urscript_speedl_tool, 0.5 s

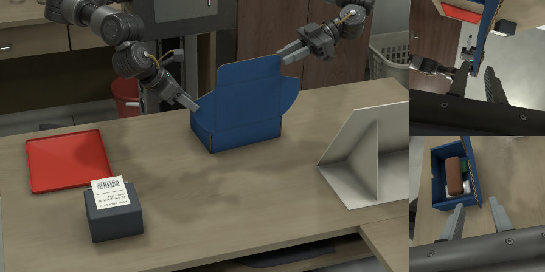R -42 866 1471, 64 72 27, 39 0 -92, 40. L 207 789 1575, -88 31 -37, 38 0 -92, 27. Base. Camera 1045, 0 55 83, 100 0 0

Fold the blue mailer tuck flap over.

speedl(in_tool([0.000, 0.001, 0.082, 0.00, 0.02, 0.00]), a=5) # right
rq_move(182) # right
speedl(in_tool([0.000, -0.001, 0.051, 0.00, 0.00, 0.00]), a=5) # left
rq_move(207) # left
set_base([0.000, 0.000, 0.000])
